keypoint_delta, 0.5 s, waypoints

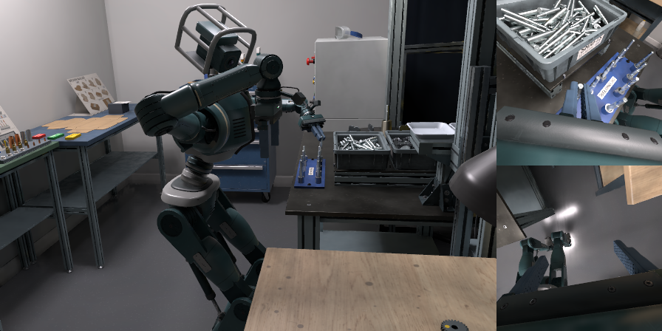R 45 312 1135, 0 100 0, -27 0 -96, 110. L 299 487 1897, 33 55 -77, -92 -1 -39, 8. Base. Camera 1410, -1 30 95, 100 4 0

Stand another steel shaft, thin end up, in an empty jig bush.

R500500500 L499506500508497501494496495 B500500500
